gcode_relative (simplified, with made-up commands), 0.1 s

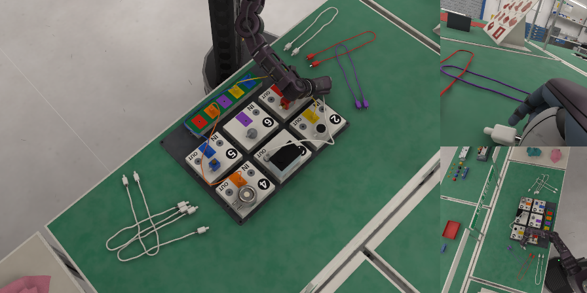R 310 -474 21, 11 49 -86, 95 21 24, 15, tips 13 20 104, 13 59 105, 6 36 62, -8 34 55, -18 33 50. Base. Camera 142 -1471 1486, -11 43 -90, 99 13 -5

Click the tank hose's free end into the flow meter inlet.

G91 G1 X0.1 Y-0.2 Z-0.3 A0.0 B0.0 C0.0 S15.3
